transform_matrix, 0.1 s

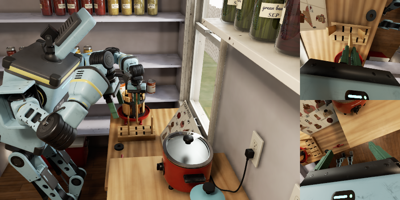R 443 -235 490, 26 0 -97, 0 -100 0, 110. L 455 264 257, 0 -1 -100, -100 -5 0, 9. Base. Camera 638 -1146 1004, -6 89 -46, 100 8 1
right matrix: 0.966 0.001 0.258 0.443 0.001 -1.000 0.000 -0.235 0.258 0.000 -0.966 0.490; gripper: 0.110
left matrix: 0.054 -0.999 -0.002 0.455 -0.998 -0.054 -0.012 0.264 0.012 0.003 -1.000 0.257; gripper: 0.009
base: 0.000 0.000 0.000

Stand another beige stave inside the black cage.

right matrix: 0.966 0.001 0.258 0.443 0.001 -1.000 0.000 -0.234 0.258 0.000 -0.966 0.490
left matrix: -0.110 -0.994 0.002 0.456 -0.994 0.110 -0.013 0.296 0.013 -0.003 -1.000 0.278; gripper: 0.000
